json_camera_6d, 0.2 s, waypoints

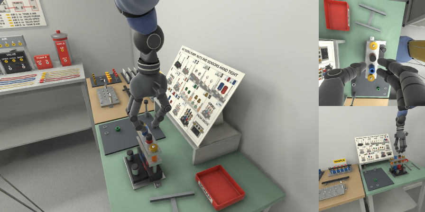R -34 54 602, -3 85 53, -92 18 -34, 25, tips 0 -25 177, 15 23 178, -15 23 178. Camera 1435, -2 -85 -53
{"arm": {"position": [-0.034, 0.054, 0.602], "rotation": [0.389, 0.495, -0.777, -0.921, 0.184, -0.344], "gripper": 0.025, "thumb": [0.000, -0.025, 0.177], "index": [0.015, 0.023, 0.178], "middle": [-0.015, 0.023, 0.178]}}

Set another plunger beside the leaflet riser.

{"arm": {"position": [-0.032, 0.065, 0.603], "rotation": [0.390, 0.487, -0.782, -0.920, 0.180, -0.347], "gripper": 0.025, "thumb": [0.000, -0.025, 0.177], "index": [0.015, 0.024, 0.178], "middle": [-0.015, 0.023, 0.178]}}
